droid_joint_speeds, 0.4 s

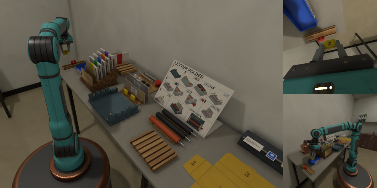R joints -58 0 100 6 67 -25, 386 559 166, 4 24 -97, -99 16 0, 39. Camera -162 -809 802, 58 56 -59, 72 -69 6

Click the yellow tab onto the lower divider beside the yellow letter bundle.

[0.09, -0.20, 0.10, -0.14, 0.06, 0.66, 0.74]
